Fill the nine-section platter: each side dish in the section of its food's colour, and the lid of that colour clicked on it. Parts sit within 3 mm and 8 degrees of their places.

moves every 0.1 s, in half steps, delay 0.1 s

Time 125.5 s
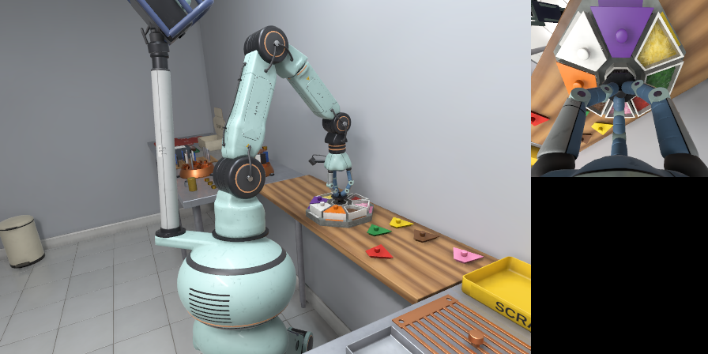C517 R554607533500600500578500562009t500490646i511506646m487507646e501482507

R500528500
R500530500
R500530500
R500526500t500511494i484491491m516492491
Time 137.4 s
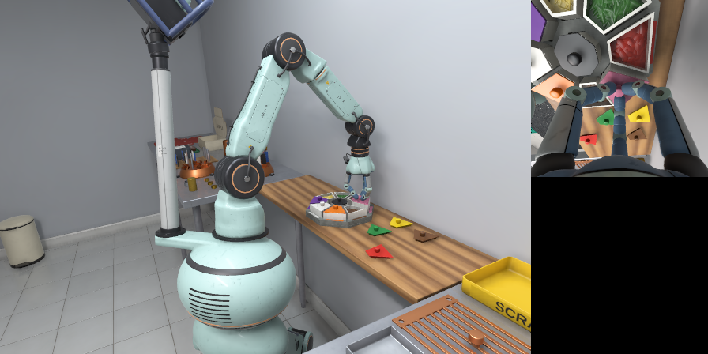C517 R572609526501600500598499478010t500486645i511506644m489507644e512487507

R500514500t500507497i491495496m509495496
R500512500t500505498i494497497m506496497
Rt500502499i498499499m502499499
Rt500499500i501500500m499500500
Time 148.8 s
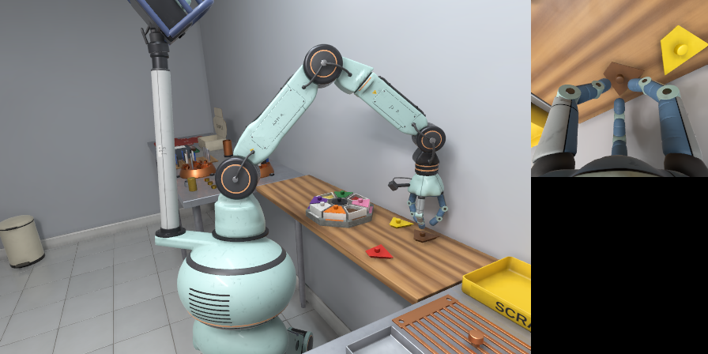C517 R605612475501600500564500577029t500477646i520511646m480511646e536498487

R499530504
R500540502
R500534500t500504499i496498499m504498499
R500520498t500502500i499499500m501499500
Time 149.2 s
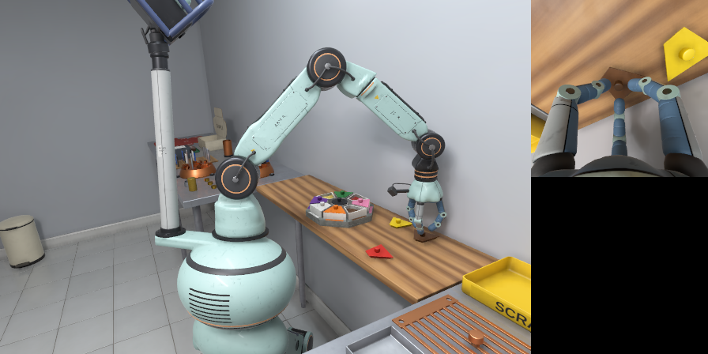C517 R605619476499600500564500577029t500477646i520511646m480511646e540502487

R500508500t500504498i495497498m505497498
Rt500499501i501501501m499501501
R500500500t500503499i496498499m505498499
Rt500502501i499499501m502499501
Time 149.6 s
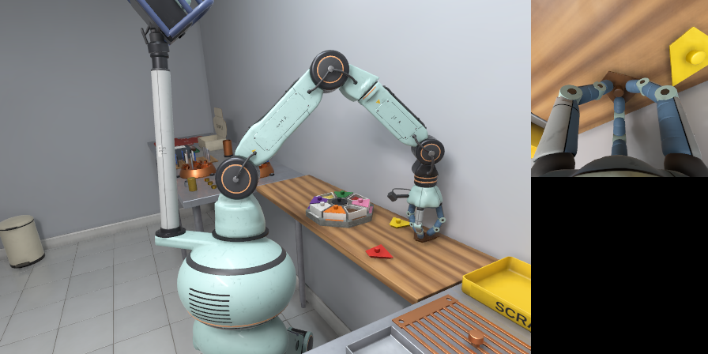C517 R605621476500600500564500577022t500481645i517510645m484509645e540502487

Rt500504500m502499500
Rt500503499i496498498m504498498
Rt500503501i498499501m503498501
Rt500503501i498499501
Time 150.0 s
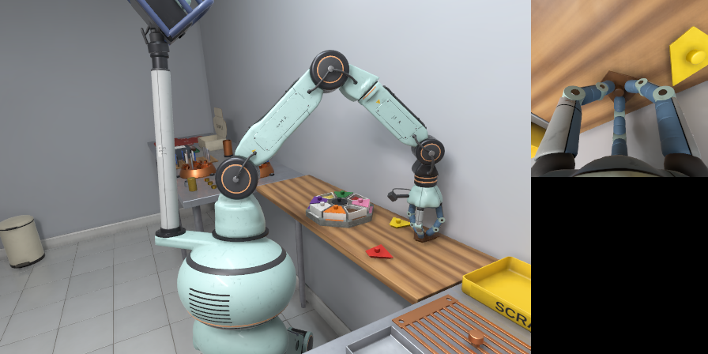C517 R605621476500600500564500577016t500484645i514508645m487508645e540502487

Rt500503501i499499502
Rt500499500i497498500m503498500
Rt500499500i496497500m500500499
Rt500506497i494497496m507496496
Rt500512495i489494493m512493493
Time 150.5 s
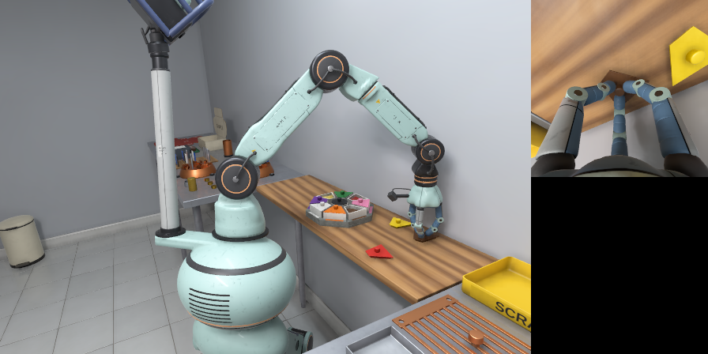C517 R605621476500600500564500577013t500484647i513507647m488507647e540502487

Rt500514494i488493492m514492492
Rt500510496i491494495m511493494
hold
hold
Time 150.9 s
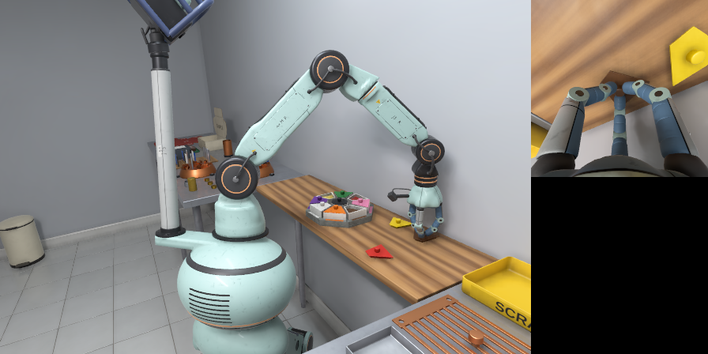C517 R605621476500600500564500577010t500487646i511507646m489507646e540502487

R493496507500508500500i490494494
R481488518500522500500
R462472537500548500500
R444460555500572500500
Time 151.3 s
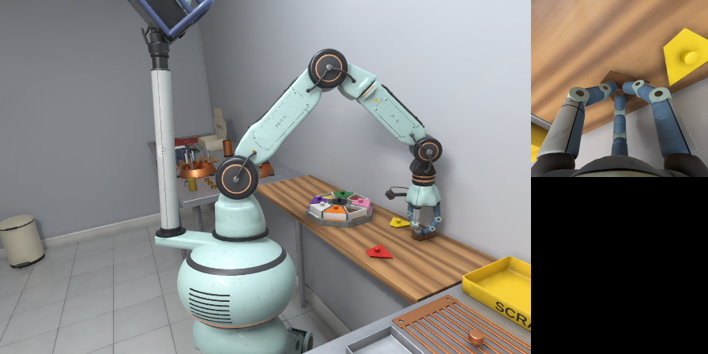C517 R602619478500600500573500569010t500487647i511507646m489507646e536499490

R430452567502588500500t500510495i490493494m511492493
R427452571502592500500t500511494i488492493m513491492
R427456571502594500500t500512493i487491492m514490491
R425460572502596502500t500513493i486491491m515489490
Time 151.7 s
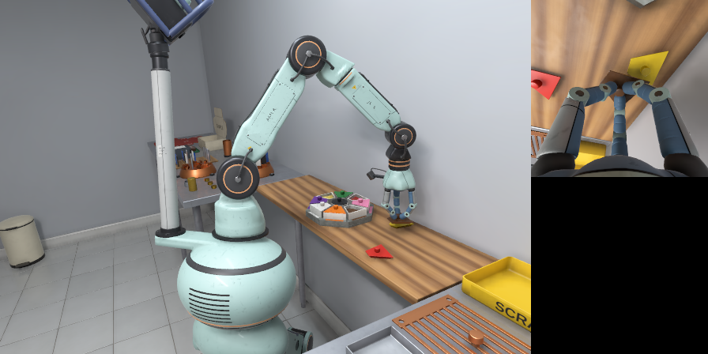C517 R589610491500600500598500519010t500487646i511507646m489507646e525490495

R427476571502594502500
R427492571502596502500
R430502569502592500500
R434506563502584500500
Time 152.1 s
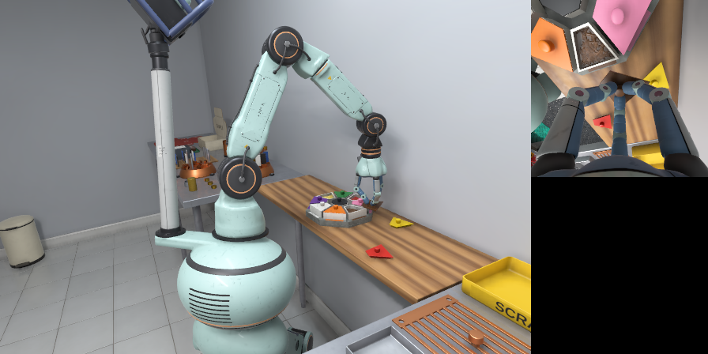C517 R573605506500600500587500450010t500487646i511507646m489507646e510483500

R454504542502560502500
R477502523502534502500
R490502511502516500500
hold
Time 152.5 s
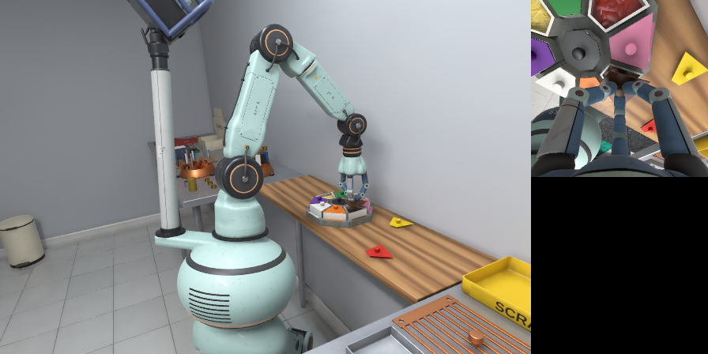C517 R563606516500600500555500416010t500487646i511507646m489507646e504482502

hold
hold
R500502500
R500508500
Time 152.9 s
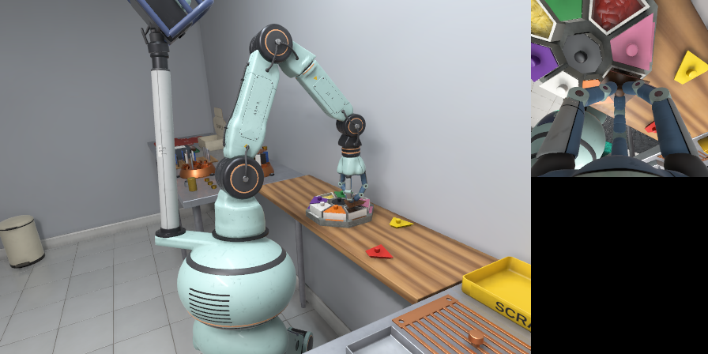C517 R562606516500600501553500415010t500487646i511507646m489507646e503481502

R500516500
R500520500
R500524498
R500526498
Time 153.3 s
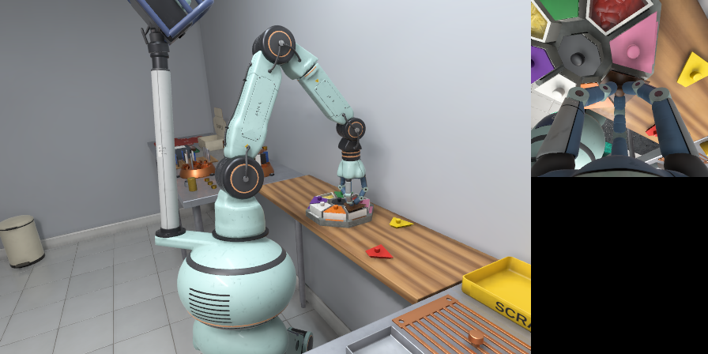C517 R562611516500600501553500415010t500487646i511507646m489507646e506483503

R500524500
R500524500i486491491m516490491
R500528500
R500530500
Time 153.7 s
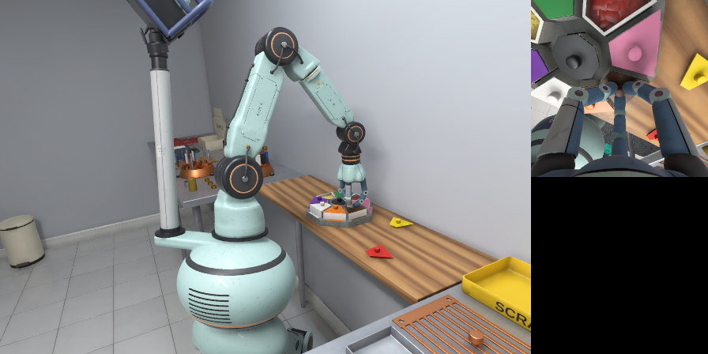C517 R562612516501600501553501415010t500488645i511507645m489507645e508484504

hold
R500528500
R500516500
R500502500
R500490500
R500478500
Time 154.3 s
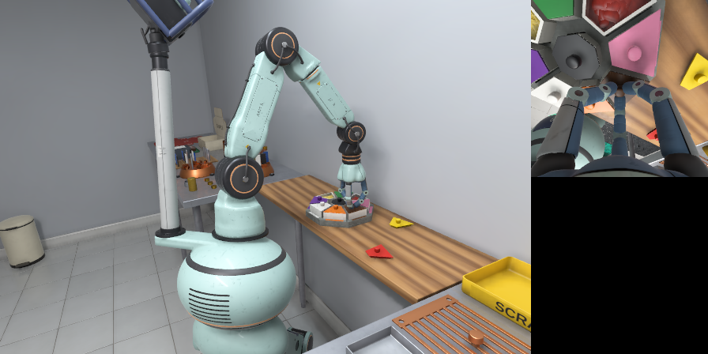C517 R562612516500600501553501415010t500487646i511507645m489507646e507484504

R500480500
hold
hold
hold
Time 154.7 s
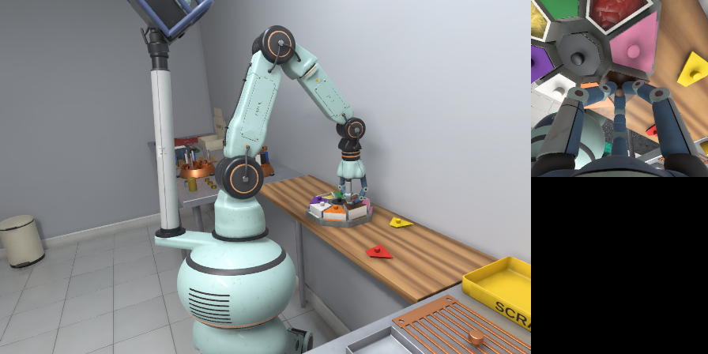C517 R562609516500600501553500415010t500487646i511507645m490507646e505482503

R500504500
R500512500t500510495i489494494m512493493
R502516500t500503498i496498498m504497498
R502514500t500499500i501500500m499501500
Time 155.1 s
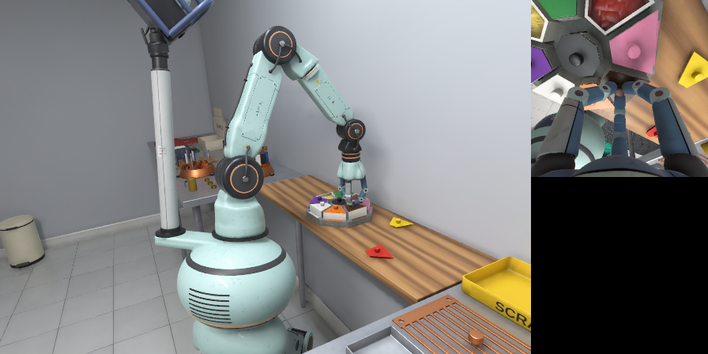C517 R562611516500600500553500415010t500487646i512507646m490507646e506483503

Rt500497500i503501500m497502500
Rt500495500i504502500m496502500
Rt500494500i505503500m494503500
Rt500496500
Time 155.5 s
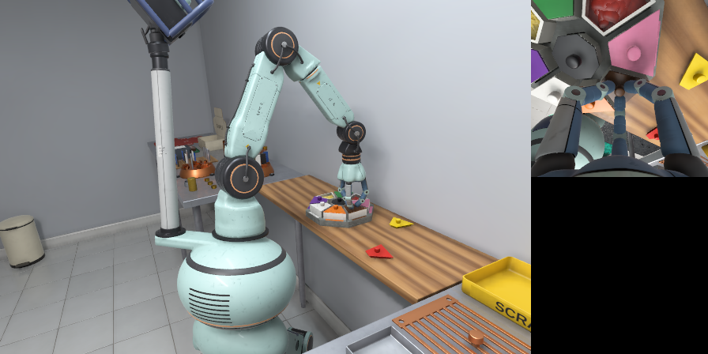C517 R562612516500600501553500415018t500483646i515508646m486508646e507483504

hold
Rt500497500i503502500m496502500
R500490500
R500478500i502501501
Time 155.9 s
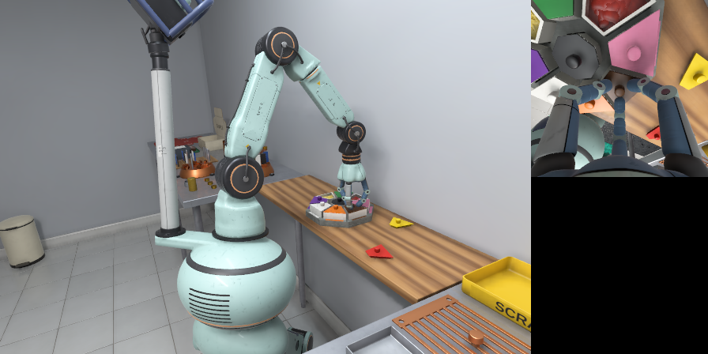C517 R562611516500600501553500415028t500478646i519511646m481511646e507483504

R500468500
R500466498
R502480488500496500500
R502494472500488500500
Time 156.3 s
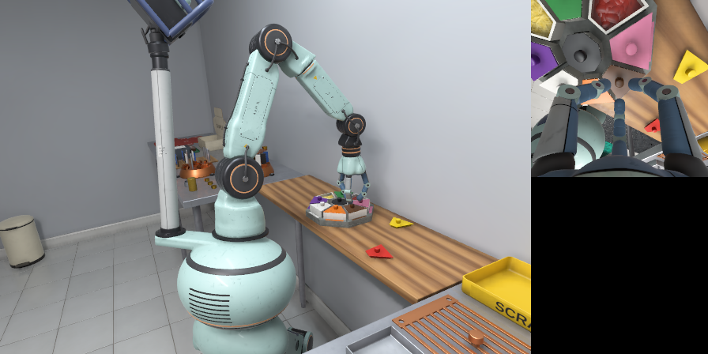C517 R562605515501600501554500416030t500477646i520512647m480512646e503481502

R503504436500476502500
R506508400498466500500
R507514380498460500500
R507518376498456500500
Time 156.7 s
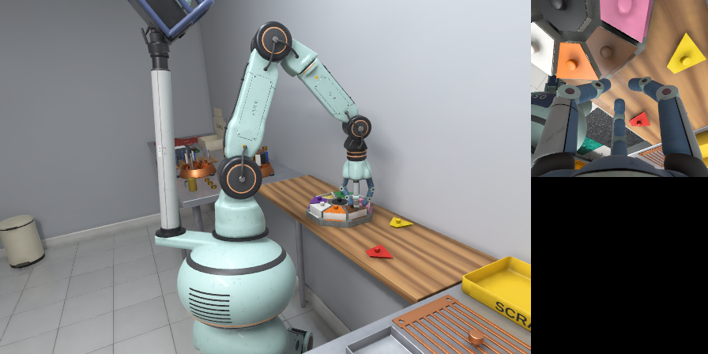C517 R563606500500600501569500428030t500477646i520512647m480512646e503481499

R508522372498454500500
R508522372498454500500
R507520376496456499500
R506518388496460499500
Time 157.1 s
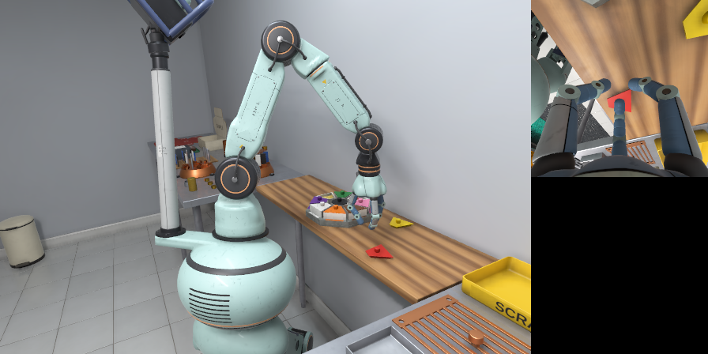C517 R565610473500600501589501455030t500477646i520512647m480512646e510482490

R505512422498472500500
R502506458498484500500
R501502482
hold
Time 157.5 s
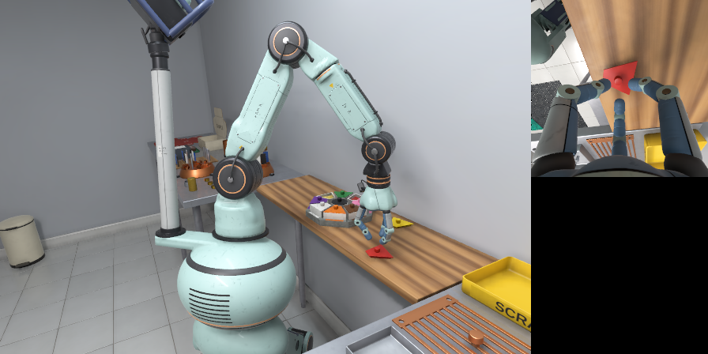C517 R565613458500600501596500472030t500477646i520512647m480512646e516484483

hold
hold
R500506502
R497516504498500502500
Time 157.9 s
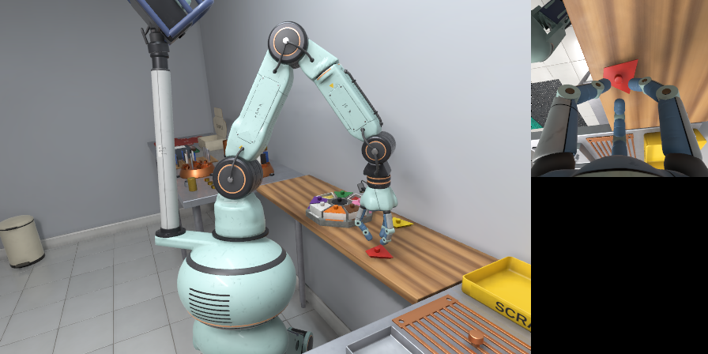C517 R566613458500600500596500472030t500477646i520512647m480512646e516484483

R498530502
R500538502i499499499
R500532500t500503499i494497498m504497499
R500522500t500502501i498499500m502499501
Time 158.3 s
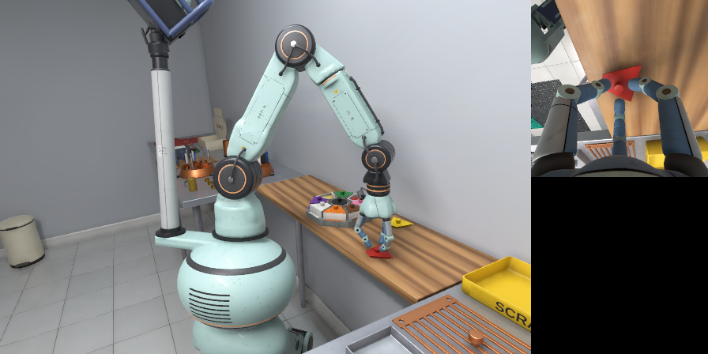C517 R565619459499600499596501472030t500477646i520511646m480512646e520486482

R500510500t500504499i495497498m505497498
Rt500499500i501500500m499500500
Rt500499500i501501500m499500500
Rt500504501i497499501m503499501
Rt500503500i500500501m501500500
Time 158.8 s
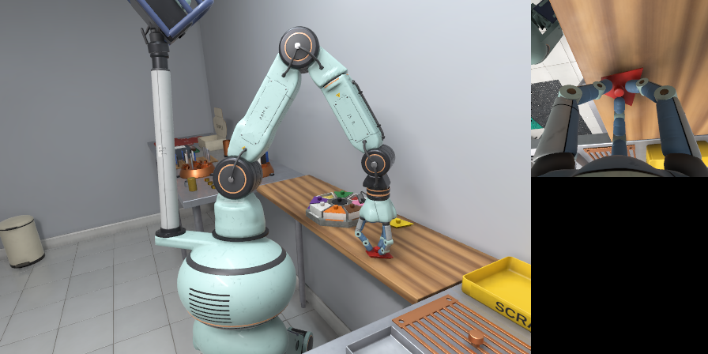C517 R565621459499600499596500472024t500479646i517510645m482510646e522487482

Rt500505498i494496498m506497498
Rt500505500i496498500m503498500
Rt500503501
Rt500502501i498499501m501499501
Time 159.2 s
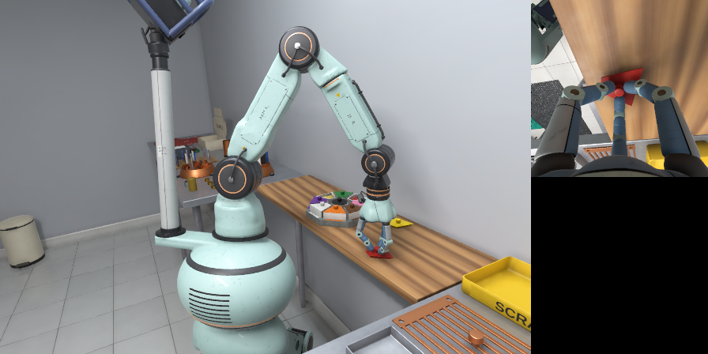C517 R565621459500600499596500472015t500484645i513508645m487508645e522487482

Rt500498500i499499500m503498500
Ri501500500m504498500
Rt500505498i495497498m504497498
Rt500511496i489494494m510495494
Ri488493494m510495494
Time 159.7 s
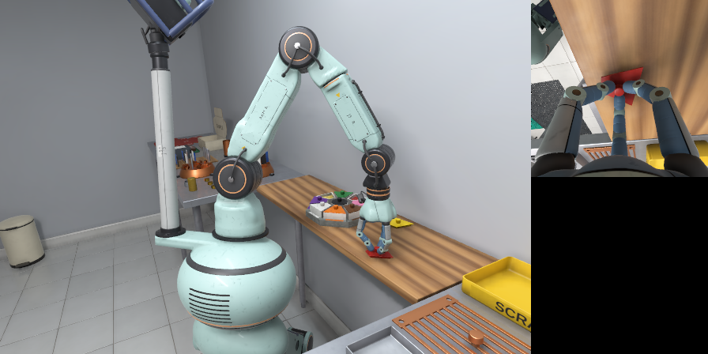C517 R565621459500600499596500472013t500484646i513507646m488507646e522487482

Rm510494494
Ri489493494
hold
hold
R500496512
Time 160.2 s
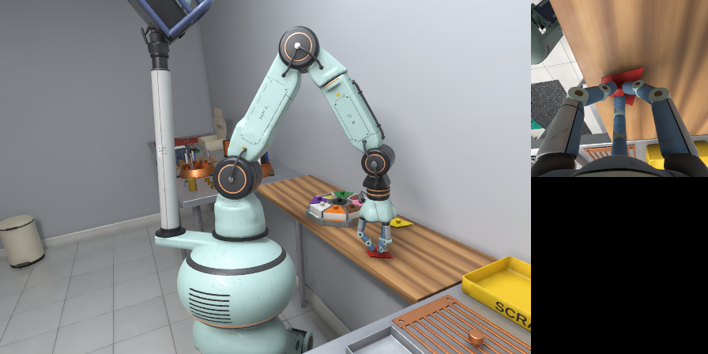C517 R565621459499600499596500472010t500487646i511507646m489507646e522487482

R502490529500498500500t500509496i488493493m510494494
R505480563500492500500
R507468594500490500500
R508460612502488500500
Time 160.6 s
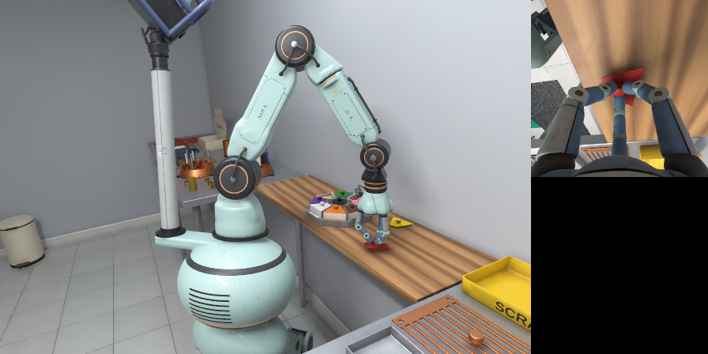C517 R566618468499600499597500476010t500487646i511507646m489507646e520486486

R509456620502488500500t500511495i486492492m512493493
R509456622502488500500t500512494i485491491m514492492
R511458625502486500500i485491490m514492491
R511466625502486500500
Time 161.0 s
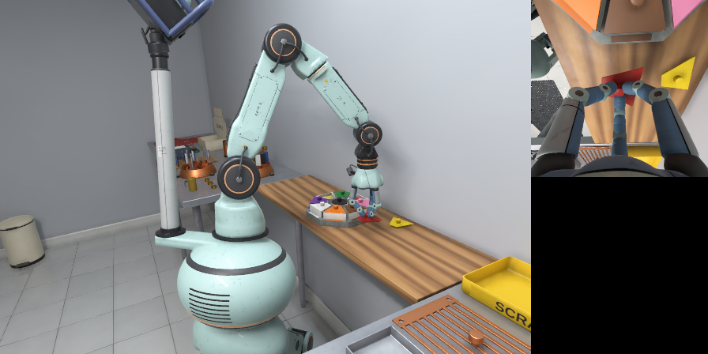C517 R568608495500600499599500485010t500487646i511507646m489507646e510483496

R509474624502488500500
R509486624502488500500
R509496622502486500500
R510500615502488500500
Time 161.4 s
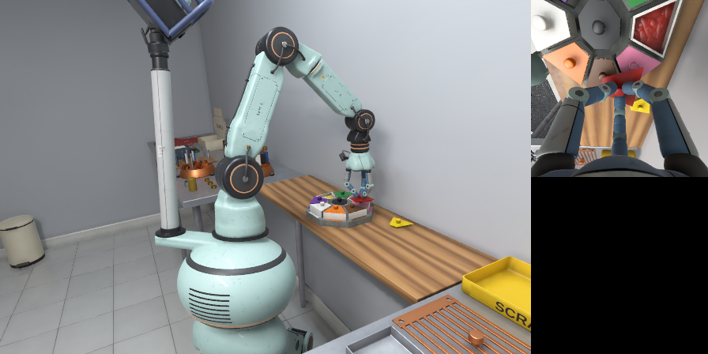C517 R570604521500600499600500494010t500487646i511507646m489507645e508483504

R508500600502490500500
R505502563502494500500
R503504533502496500500
R500510512
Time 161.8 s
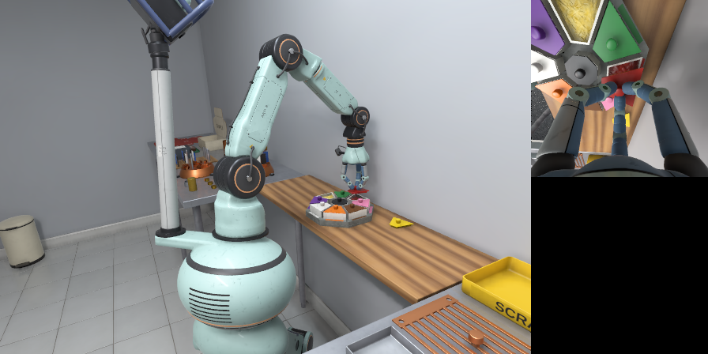C517 R572604539500600498600500501010t500487646i511507646m489507645e511487511

R502514502
hold
R500504500502500500500
hold
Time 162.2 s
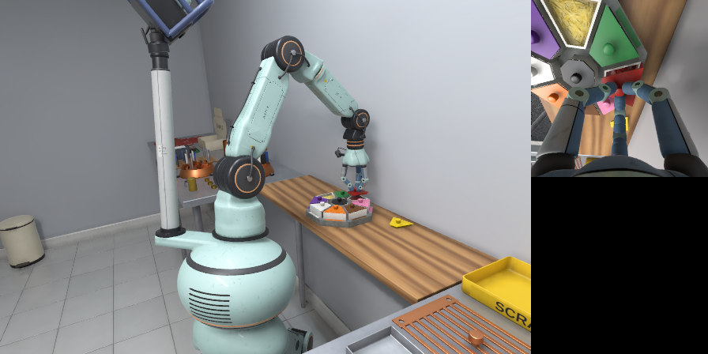C517 R572606540499600500600501501010t500487646i511507646m489507645e512488512

hold
R500502500
R500508500500502500500
R500516500
R500522500
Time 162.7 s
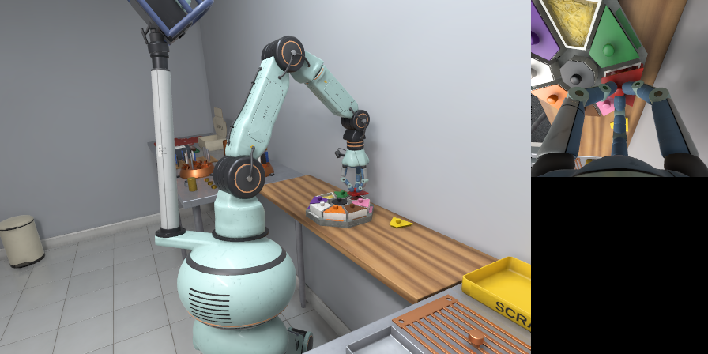C517 R572607540499600500600501501010t500487646i511507646m489507645e512489512

R500524500
R500524500t500513493i485492491m513493492
R500524500
R500526500
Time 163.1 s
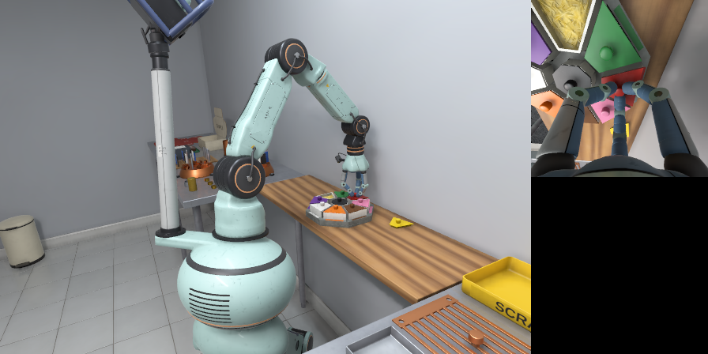C517 R572612540499600500600501501009t500487646i511507646m489507645e515490513

R500528500
R502528498t500511495i486490491m513491492
R502530498
R502526498498500500500
R500516498
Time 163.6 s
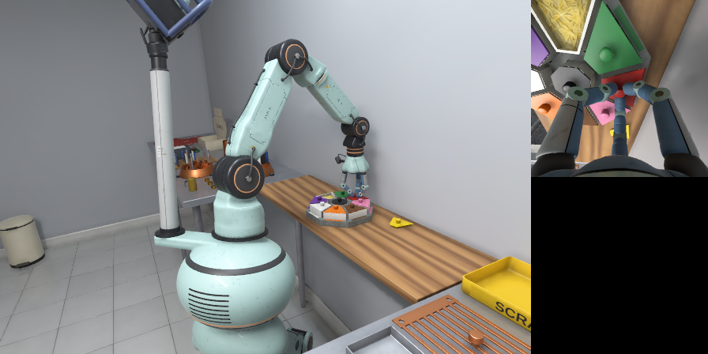C517 R572612540500600500600500501010t500488645i511508645m489508645e515491514

R500502498
R500488498
R500478500
R500482500
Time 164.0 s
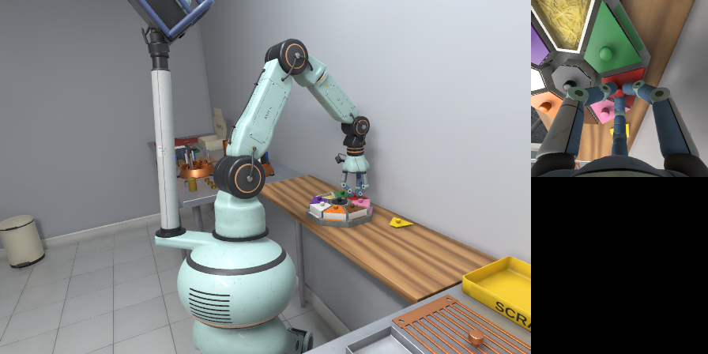C517 R572610540500600500600500501010t500488646i511507645m489507645e514490513

R500494500
hold
R500498500
hold
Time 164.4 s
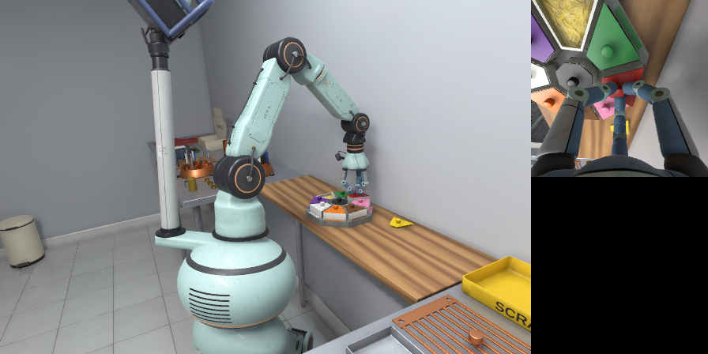C517 R572609540500600499600500501010t500488646i511507645m489507645e513489513

hold
R500506500
R500512500t500509495i489493494m510494494
R500514500t500503498i496498498m504498498
R500512500t500499500i501501500m499501500
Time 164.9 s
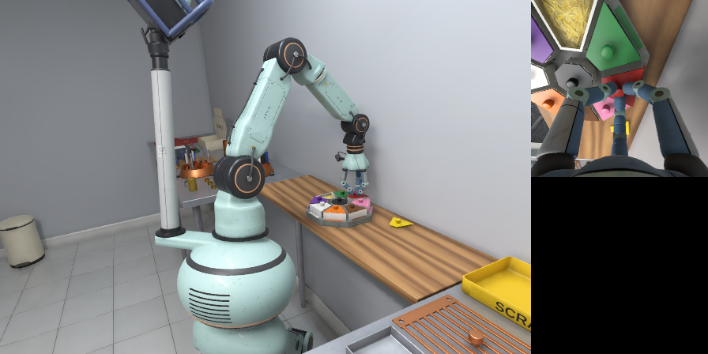C517 R572610540500600499600500501010t500487646i511507645m489507645e514490513

R500508500t500497500i503502500m497501500
Rt500496500i503502500m496502500
Ri503501500
Ri501500500m499501500
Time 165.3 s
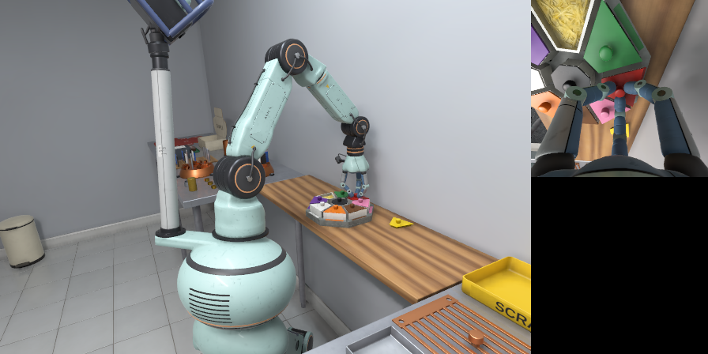C517 R572612540500600500600500501016t500485646i513509646m486509645e515490513

Rt500498500
R500498500t500494500i503501500m498501500
R500488500t500493501i504502501m497501501
R500478500t500495501i504502501m496502501
